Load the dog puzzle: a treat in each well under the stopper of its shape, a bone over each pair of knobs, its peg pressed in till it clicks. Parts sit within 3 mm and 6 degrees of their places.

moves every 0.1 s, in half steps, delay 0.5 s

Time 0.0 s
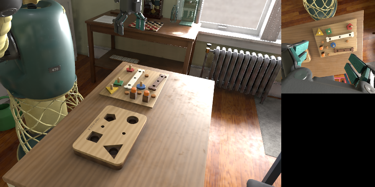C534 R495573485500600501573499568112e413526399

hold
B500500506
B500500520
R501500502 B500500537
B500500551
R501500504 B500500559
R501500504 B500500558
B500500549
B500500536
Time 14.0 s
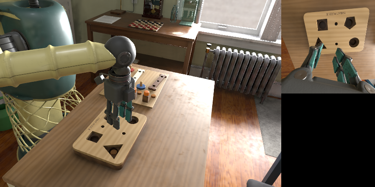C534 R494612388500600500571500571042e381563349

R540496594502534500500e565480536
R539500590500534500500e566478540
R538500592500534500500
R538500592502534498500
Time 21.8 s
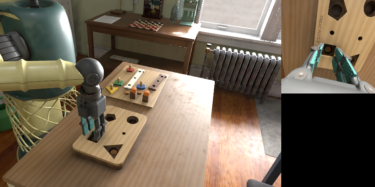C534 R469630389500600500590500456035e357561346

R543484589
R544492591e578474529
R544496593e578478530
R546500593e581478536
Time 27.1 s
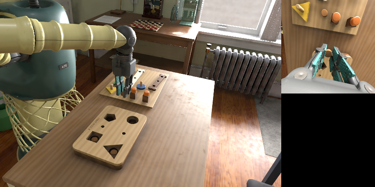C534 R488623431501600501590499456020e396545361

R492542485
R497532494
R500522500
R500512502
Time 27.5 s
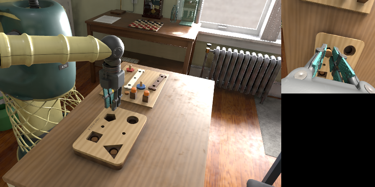C534 R481629418501600501590500456020e381552353

hold
hold
R500500502500500500518
R502500502
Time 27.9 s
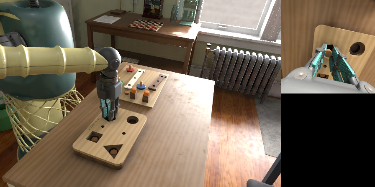C534 R480636416500600500590500456020e381555352

hold
hold
R500496500500498500500
R500480504500490500500
R501464512500480500496
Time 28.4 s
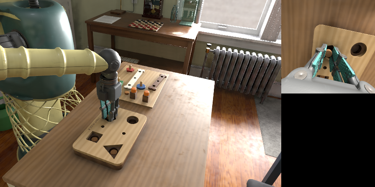C534 R480637416500600500590500457035e381555352

R505460526500472500500
R511464537500468500500
R512474545500466502500
R512484549500464500500
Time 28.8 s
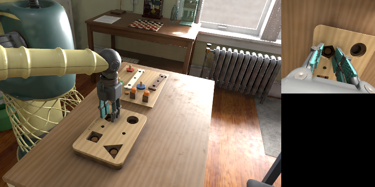C534 R480636416500600500591500458038e381554352

R512490551500464500500
R513494553500466500500e542500515
R515496555500466500500e544502515
R515498555500466500500
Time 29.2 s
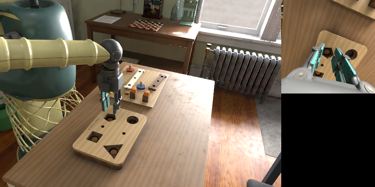C534 R482628423500600500598500479034e385551355

R515498555500466500500
R513500553500466500500
R512500551500464500500
R513500553502464500500
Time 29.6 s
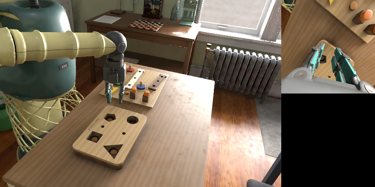C534 R484626434500600500600500506034e395550358

R513500553502466500500
R515500553500466500500
R515500553500466500500
R513502553500466500500
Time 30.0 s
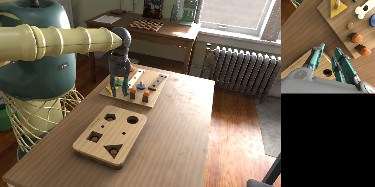C534 R488625447500600500593500536034e405549363

R513502553500466500500
R512506551500466500500
R511518541500470500500
R508528531502478500500
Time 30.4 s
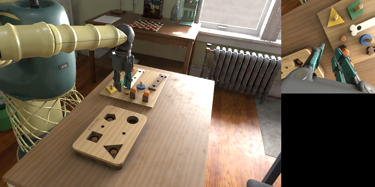C534 R491625459500600500580500559034e415549368

R504528516502488500500e521524505
R500524504e510520499
R500514500
hold
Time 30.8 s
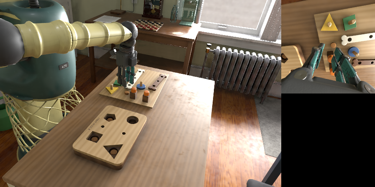C534 R494627469500600500563500578034e424550374

hold
R500514502500486500500
R500530502500474500500
R500538500500480500500
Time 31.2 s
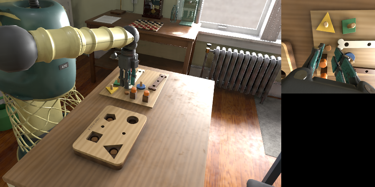C534 R494633471500600500559500581034e427554374

R498538498500492500500
R498530500
R500522502
hold
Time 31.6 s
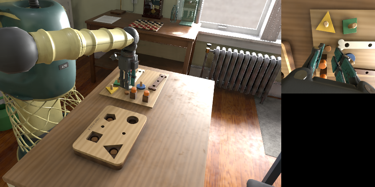C534 R494635472500600501553500585034e428557374

R500502500
R500500500500500500478
hold
hold
